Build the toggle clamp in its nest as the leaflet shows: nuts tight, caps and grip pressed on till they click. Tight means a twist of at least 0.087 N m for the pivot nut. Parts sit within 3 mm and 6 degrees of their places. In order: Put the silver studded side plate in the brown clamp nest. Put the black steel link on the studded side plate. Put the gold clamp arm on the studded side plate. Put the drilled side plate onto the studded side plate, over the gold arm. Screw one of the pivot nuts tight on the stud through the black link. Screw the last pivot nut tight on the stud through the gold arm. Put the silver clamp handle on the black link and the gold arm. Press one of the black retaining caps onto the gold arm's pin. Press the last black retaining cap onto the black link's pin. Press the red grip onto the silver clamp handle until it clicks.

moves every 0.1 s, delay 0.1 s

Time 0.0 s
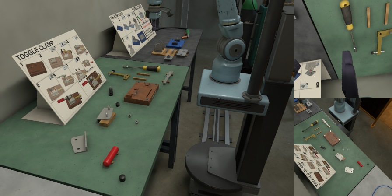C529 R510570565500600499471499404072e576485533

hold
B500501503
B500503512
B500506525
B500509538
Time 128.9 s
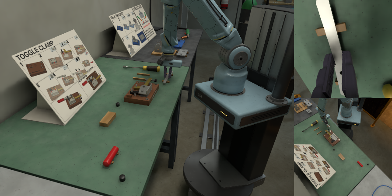C529 R526626531495599484404500529013e533506498

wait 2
R500492500
R499482499
R496469494
R491461486
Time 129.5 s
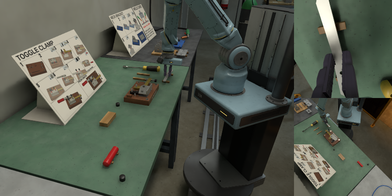C529 R526622531495599484404500529013e537503497

R483467473
R475480461
R469491454
R469497453
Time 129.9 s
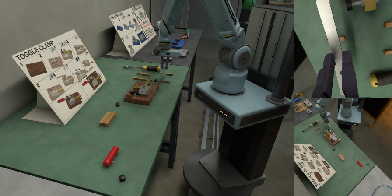C529 R519609520495599484404500529013e549496485

R470500453
R469501452500499501500
R469500452e499512467
R470500454e499514468
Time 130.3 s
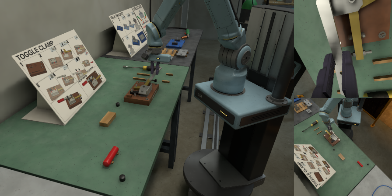C529 R506608499495599484404500529013e550499471

R470500453
R471501455
R474502460
R479504467
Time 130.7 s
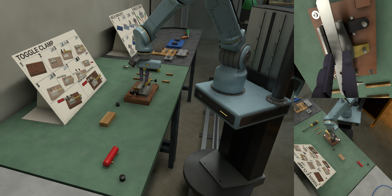C529 R493608479495599484404500529013e550505458

R486505478
R492506489
R497504497
hold
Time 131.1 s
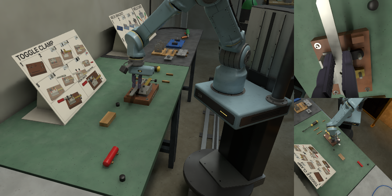C529 R487610469495599484404500528013e548510452

hold
hold
hold
R494500502
R488500503
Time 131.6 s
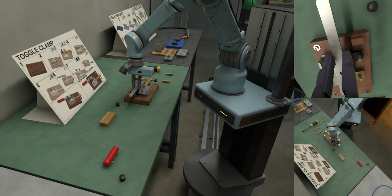C529 R487611469495599484404500528013e548510452

R483503505499500500500
R483506505
R488508504
R494507502
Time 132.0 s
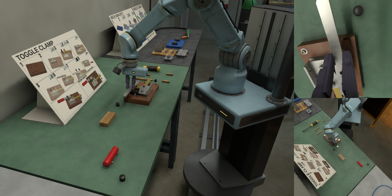C529 R480612471495598483404500528013e542514453

R498504501
hold
hold
hold
R500500500
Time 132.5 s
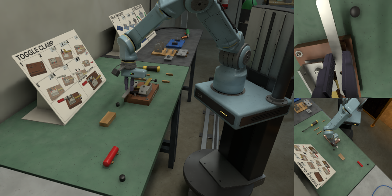C529 R479614471495598483404500528013e540515453

R500501500
R500502500
R500502500
R500502500
R500502500
